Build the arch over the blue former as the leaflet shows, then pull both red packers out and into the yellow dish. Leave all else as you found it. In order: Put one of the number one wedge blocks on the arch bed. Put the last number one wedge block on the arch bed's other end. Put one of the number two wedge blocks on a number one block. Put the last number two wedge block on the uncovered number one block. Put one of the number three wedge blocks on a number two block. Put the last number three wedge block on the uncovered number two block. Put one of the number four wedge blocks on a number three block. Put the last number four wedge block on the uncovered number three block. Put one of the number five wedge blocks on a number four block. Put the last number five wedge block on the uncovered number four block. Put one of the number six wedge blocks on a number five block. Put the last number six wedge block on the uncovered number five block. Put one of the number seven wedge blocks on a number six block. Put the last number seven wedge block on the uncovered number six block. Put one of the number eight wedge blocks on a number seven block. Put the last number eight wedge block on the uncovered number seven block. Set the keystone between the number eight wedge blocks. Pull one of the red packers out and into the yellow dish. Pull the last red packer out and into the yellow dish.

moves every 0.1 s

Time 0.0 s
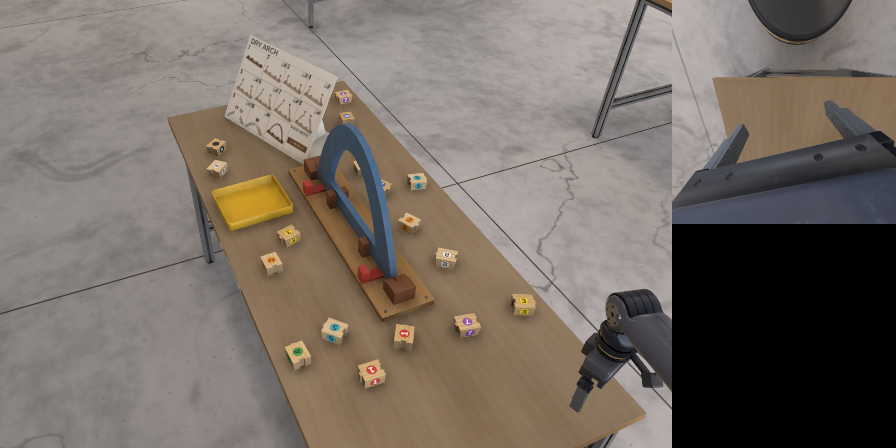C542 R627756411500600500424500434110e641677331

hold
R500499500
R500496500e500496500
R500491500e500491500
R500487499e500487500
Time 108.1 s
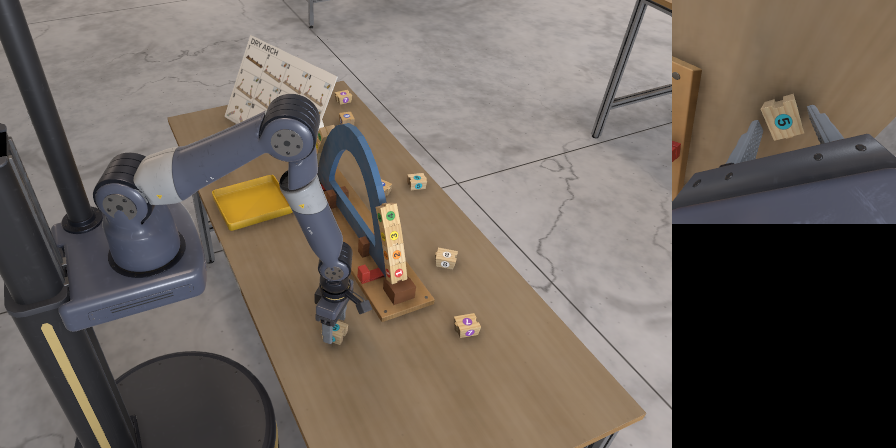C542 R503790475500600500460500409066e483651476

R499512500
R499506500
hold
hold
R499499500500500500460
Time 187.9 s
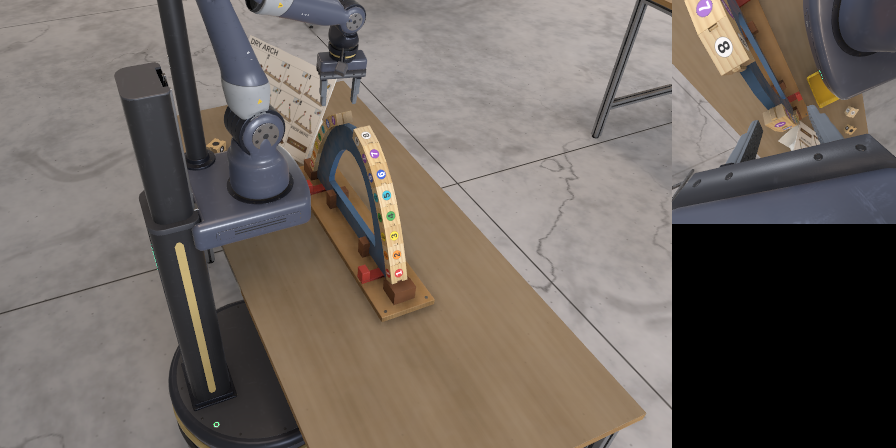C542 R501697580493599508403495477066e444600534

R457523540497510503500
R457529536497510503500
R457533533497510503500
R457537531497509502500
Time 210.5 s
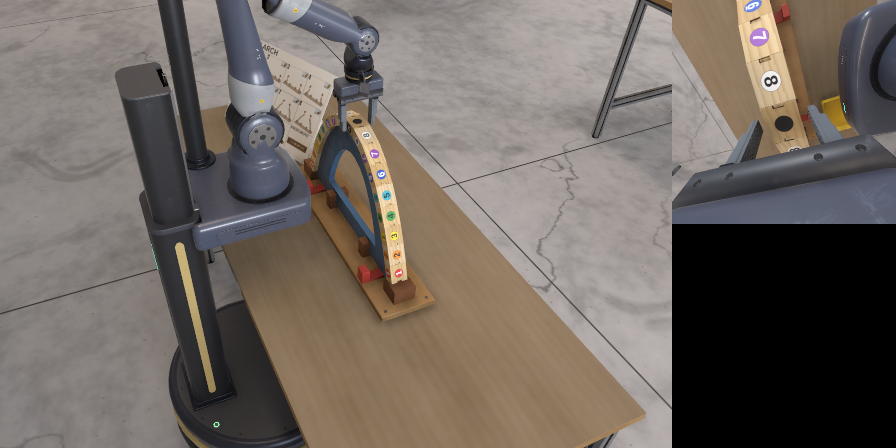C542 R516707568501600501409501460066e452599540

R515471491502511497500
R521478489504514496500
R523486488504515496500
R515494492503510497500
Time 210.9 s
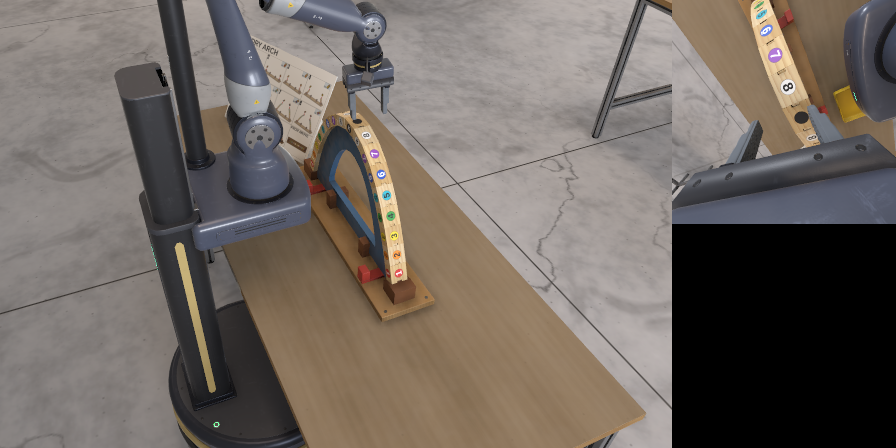C542 R523696564507600505403508478066e448599540

R506498497501504499500
hold
hold
hold
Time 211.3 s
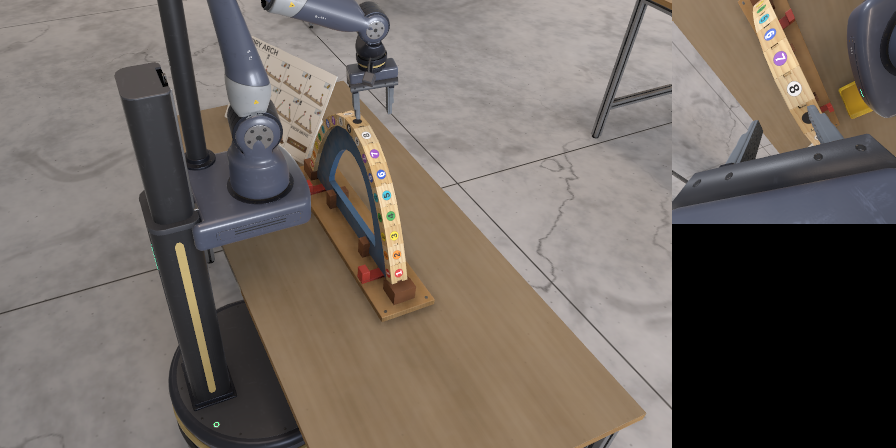C542 R525696563508600505402509482066e448599540

B494500500
B483500500
B471500499
B460501499
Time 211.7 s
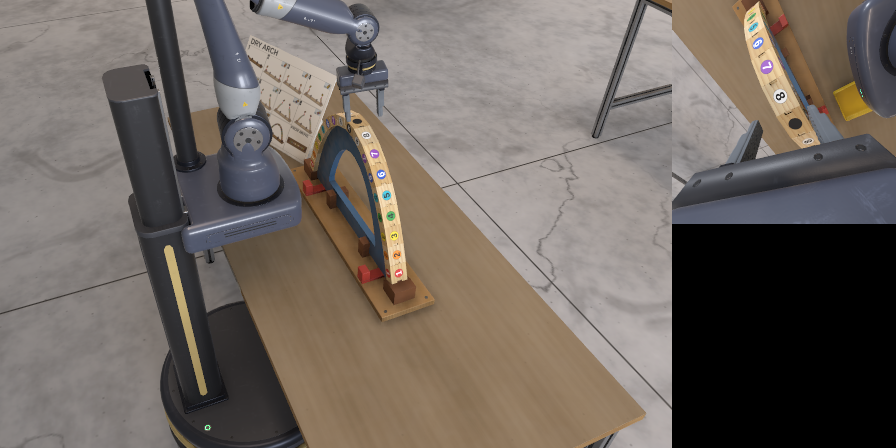C542 R519696561508600505402508482066e442599537

B451501499
B444501499
B438500499
B435501499
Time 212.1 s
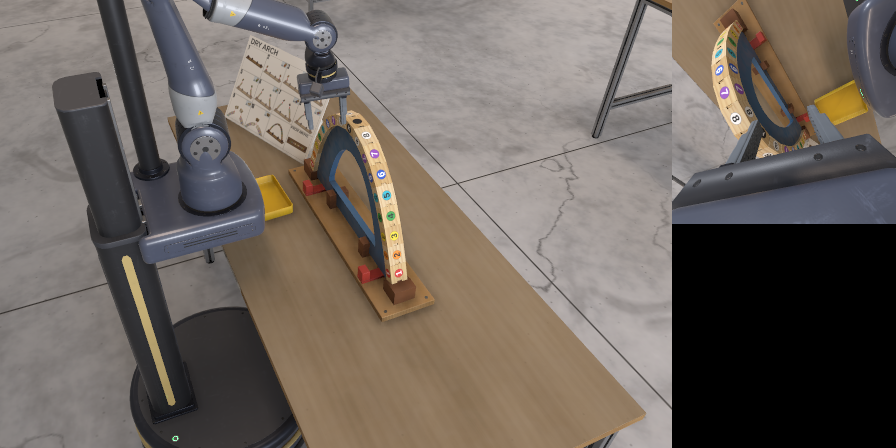C542 R494696550508600505402509482066e420599529

B434501499
B436501499
B439500499
B446500499
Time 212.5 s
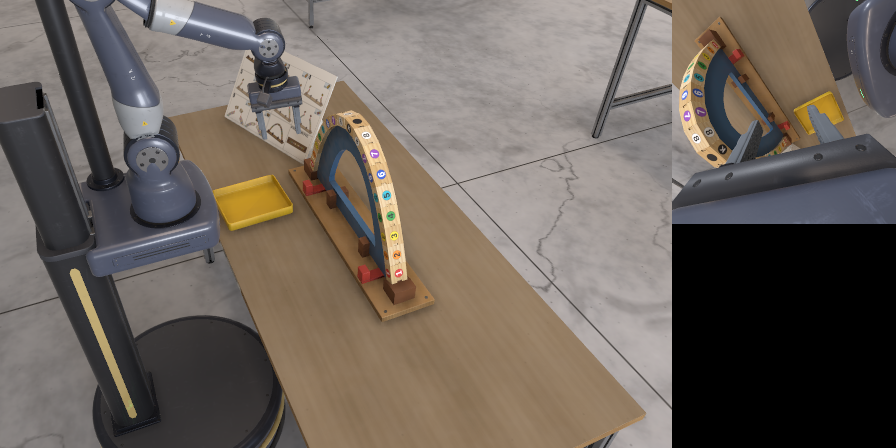C542 R468696540508600505402509482066e395599519

B454501499
B464501499
B475500500
B487500500
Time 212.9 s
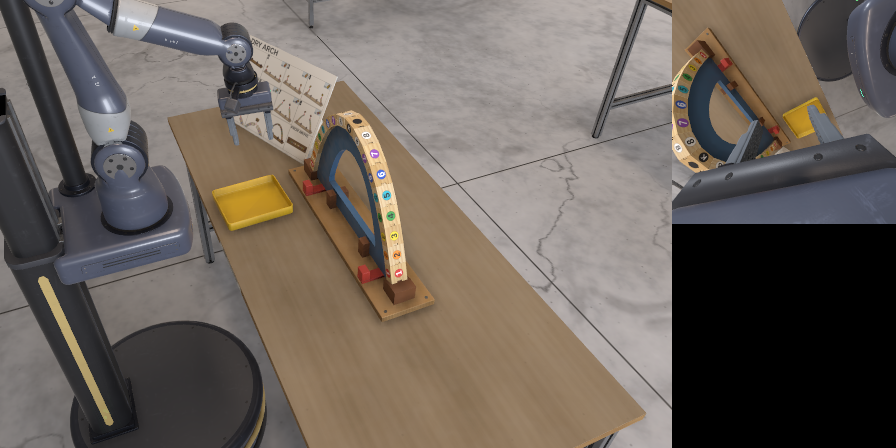C542 R455696535508600505402509482066e379599513

hold
hold
hold
hold
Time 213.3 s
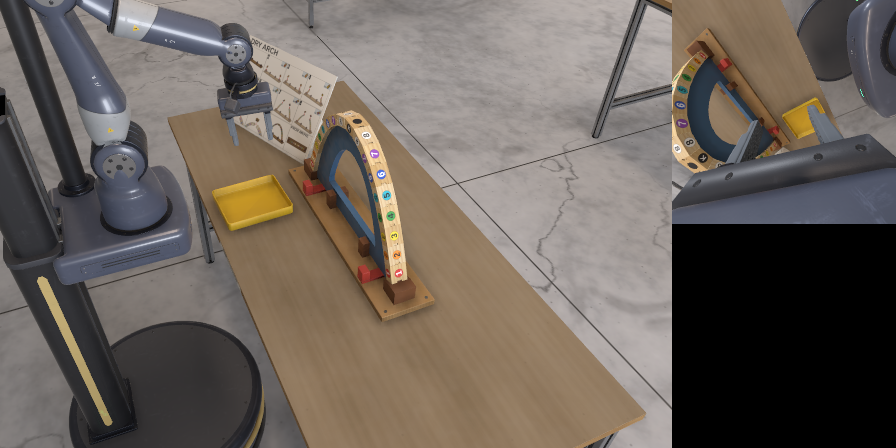C542 R455696535508600505402509482066e379599512

R509512496502507498500
R520527492504514496500
R529538489507518496500
R532543488509520495500
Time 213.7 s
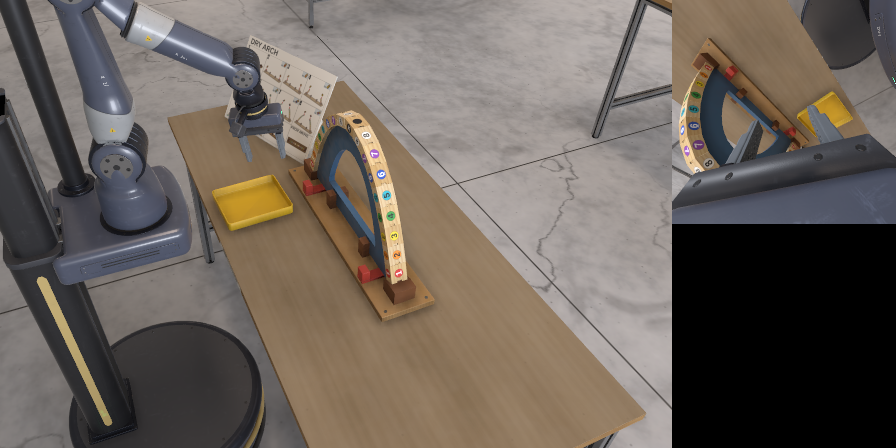C542 R465708531514598511401514504066e388599515

R536547487511522494500
R537548487512523494500
R539548487512523495500
R539548487512523496500
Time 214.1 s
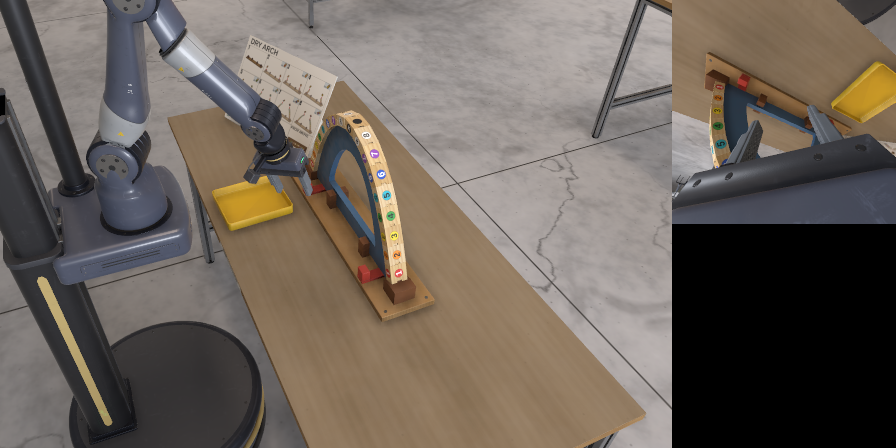C542 R481728526526594521409517538066e414603515

R539548485510524497500
R538549484509524497500
R537549485508523498500
R537550486507523499500
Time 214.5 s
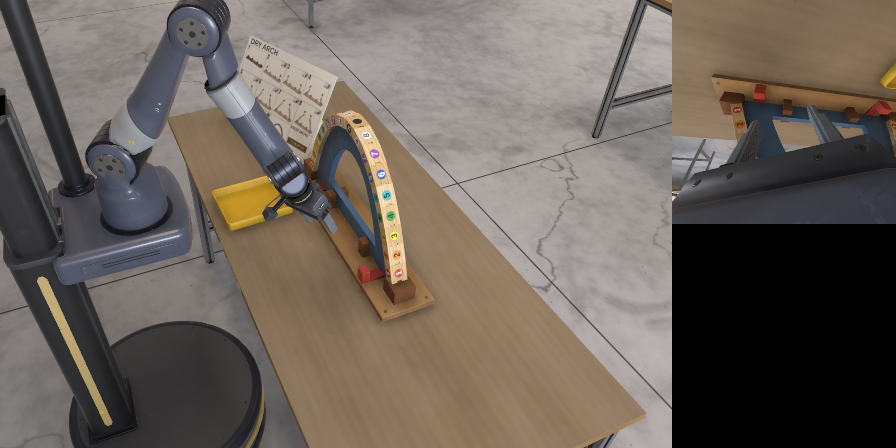C542 R497749520536591522429512569066e441616510

R536549487507522499500
R533548488507520499500
R528542490506517499500
R524536493506515499500
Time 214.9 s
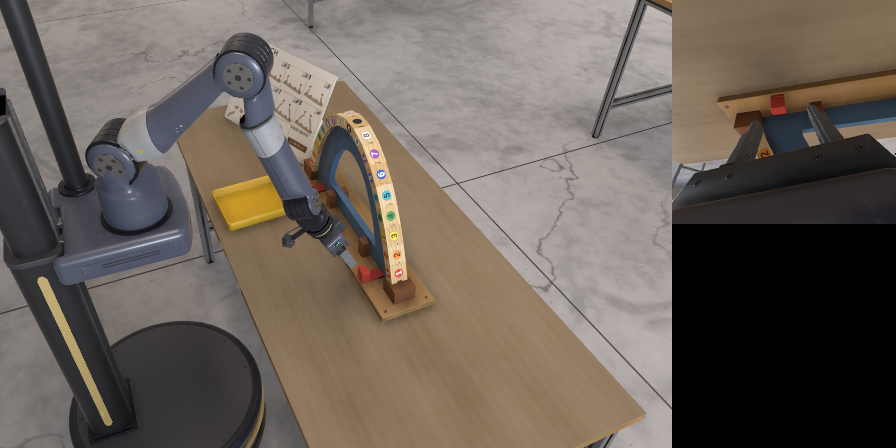C542 R509767516542589520448505585066e460635506

R519528496506511499500
R514521498504508499500
R508512499502504499500
R503503500501501499500
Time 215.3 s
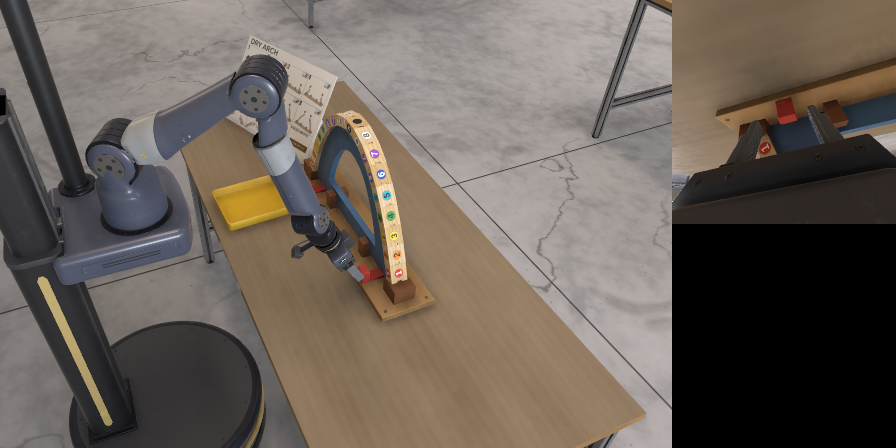C542 R515777514545587520459500591066e466645505

R500499500
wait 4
R499499500
hold
R499499500
R499499500
hold
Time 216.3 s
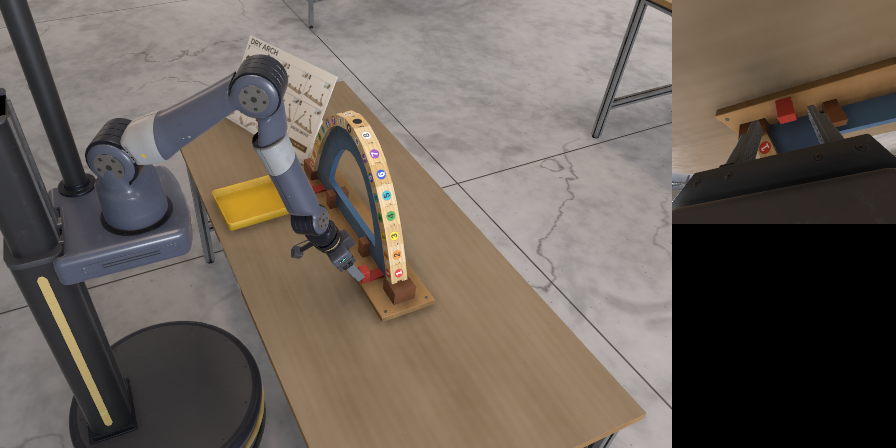C542 R515777515546587520459500591066e466645505

R499499500
R503504502500500500489
R509513505
R513520507500501500500
R514520507
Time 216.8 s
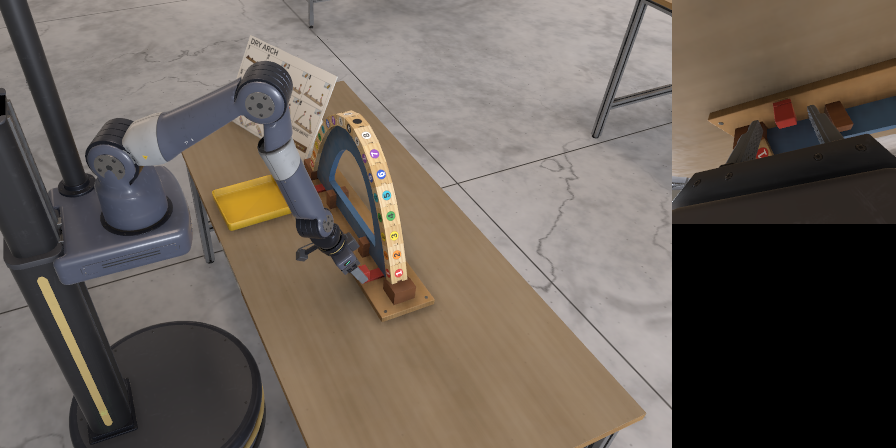C542 R519782516545587520460500592066e469650506

R513517506
R510513505
R505508503
R502503501
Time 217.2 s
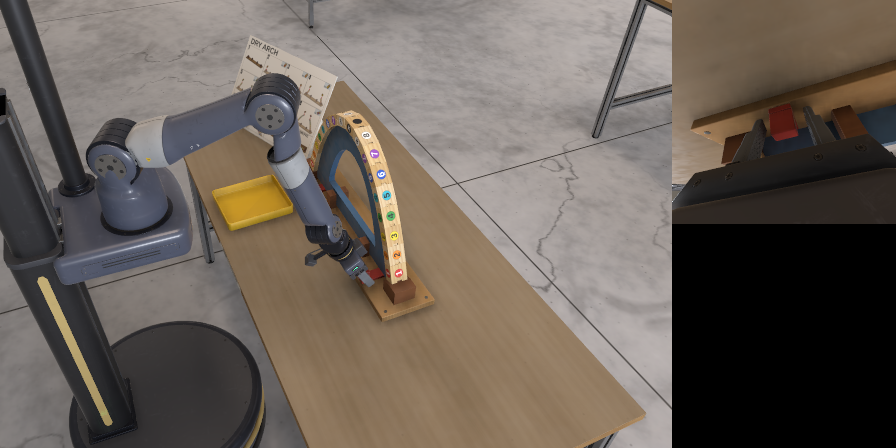C542 R523788519546587520460500592055e472657508

hold
hold
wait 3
R499499500500500500460
R499499500500500500460
